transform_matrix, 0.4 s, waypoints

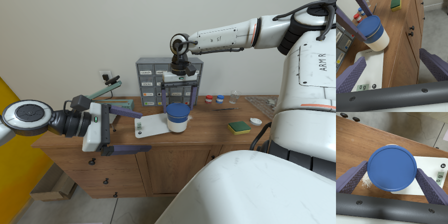R 400 -414 950, -1 -1 -100, 59 81 -1, 115. L 397 -209 956, -22 -80 -56, -87 42 -27, 128. Camera 131 -64 1240, 56 -59 -58, -72 -69 0
right matrix: -0.806 0.592 -0.008 0.400 0.592 0.806 -0.009 -0.414 0.001 -0.012 -1.000 0.950; gripper: 0.115
left matrix: -0.446 -0.869 -0.215 0.397 -0.425 0.417 -0.803 -0.209 0.787 -0.267 -0.556 0.956; gripper: 0.128

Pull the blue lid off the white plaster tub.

right matrix: -0.813 0.582 0.004 0.425 0.582 0.813 -0.002 -0.373 -0.004 0.000 -1.000 0.946; gripper: 0.100
left matrix: -0.245 -0.962 -0.118 0.405 -0.359 0.203 -0.911 -0.240 0.901 -0.181 -0.395 0.926
